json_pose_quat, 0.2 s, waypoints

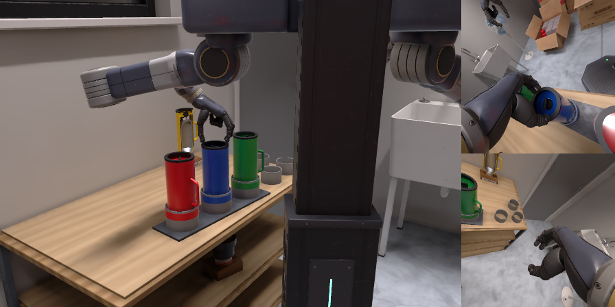R 477 -183 360, 0 0 -100, 96 28 0, 43, tips 15 17 124, 24 76 125, 6 76 125, -10 40 66, -22 39 59. L 416 266 258, 0 -1 -100, -14 99 0, 60, tips 15 -10 125, 24 -86 125, 6 -84 125, -10 -41 59, -22 -41 53. Base. Camera -828 140 615, 95 6 -31, 6 -100 -1
{"right": {"position": [0.477, -0.183, 0.360], "rotation": [0.000, -0.601, -0.799, 0.002], "gripper": 0.043, "thumb": [0.015, 0.017, 0.124], "index": [0.024, 0.076, 0.125], "middle": [0.006, 0.076, 0.125], "ring": [-0.010, 0.040, 0.066], "little": [-0.022, 0.039, 0.059]}, "left": {"position": [0.416, 0.266, 0.258], "rotation": [0.002, 0.070, -0.998, 0.002], "gripper": 0.060, "thumb": [0.015, -0.010, 0.125], "index": [0.024, -0.086, 0.125], "middle": [0.006, -0.084, 0.125], "ring": [-0.010, -0.041, 0.059], "little": [-0.022, -0.041, 0.053]}, "base": [0.000, 0.000, 0.000]}

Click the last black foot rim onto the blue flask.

{"right": {"position": [0.476, -0.185, 0.360], "rotation": [-0.002, -0.602, -0.799, -0.002], "thumb": [0.015, 0.018, 0.124], "middle": [0.006, 0.075, 0.125], "ring": [-0.010, 0.040, 0.065], "little": [-0.021, 0.039, 0.060]}, "left": {"position": [0.415, 0.266, 0.262], "rotation": [0.005, 0.071, -0.997, 0.002], "gripper": 0.064, "thumb": [0.015, -0.007, 0.124], "index": [0.024, -0.087, 0.125], "middle": [0.006, -0.086, 0.125], "ring": [-0.010, -0.040, 0.066], "little": [-0.021, -0.039, 0.060]}, "base": [0.000, -0.001, 0.000]}
